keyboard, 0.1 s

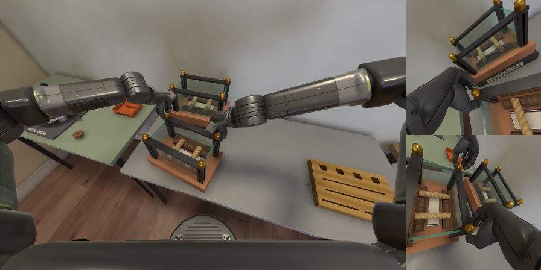R 60 437 349, 1 100 -1, -45 1 89, 31, tips 15 24 124, 22 70 126, 4 70 125, -13 70 122, -28 72 109. L -163 436 466, 0 100 0, -20 0 -98, 31, tips 15 -24 125, 21 -70 125, 4 -70 126, -13 -70 122, -27 -72 110. Base. Head 0 51. Camera 655, 0 78 62, 100 0 0

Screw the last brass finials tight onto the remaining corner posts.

R> q5 L> d1 q5
